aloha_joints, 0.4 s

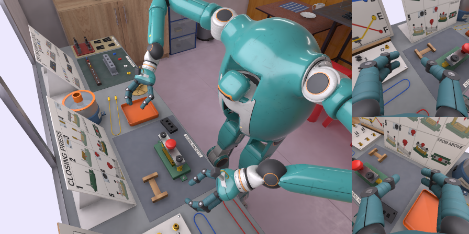R joints 80 91 -92 132 29 -23 157, 467 -212 163, 65 46 -61, 57 -82 -1, 45, tips 0 -31 146, 12 30 146, -12 31 147. L joints 40 89 -46 128 -129 25 -54, 476 236 162, 66 -48 -58, -58 -81 0, 45, tips 0 31 146, 12 -31 147, -12 -30 147. Torso joints 480. Base. Camera 672 495 809, -34 -61 -71, -87 49 -1
[0.694, 1.549, -0.803, 2.227, -2.254, 0.441, -0.947, 0.35, 0.000, 0.031, 0.146, 0.012, -0.031, 0.147, -0.012, -0.030, 0.147, 1.400, 1.596, -1.601, 2.301, 0.499, -0.407, 2.736, 0.35, 0.000, -0.031, 0.146, 0.012, 0.030, 0.146, -0.012, 0.031, 0.147, 0.480, 0.000, 0.000, 0.000]

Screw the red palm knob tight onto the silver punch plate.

[0.693, 1.548, -0.804, 2.226, -2.255, 0.442, -0.947, 0.35, 0.000, 0.031, 0.146, 0.012, -0.031, 0.147, -0.012, -0.030, 0.147, 1.320, 1.621, -1.546, 2.291, 0.395, -0.362, 2.811, 0.35, 0.000, -0.032, 0.146, 0.012, 0.030, 0.147, -0.012, 0.031, 0.147, 0.480, 0.000, 0.000, 0.000]
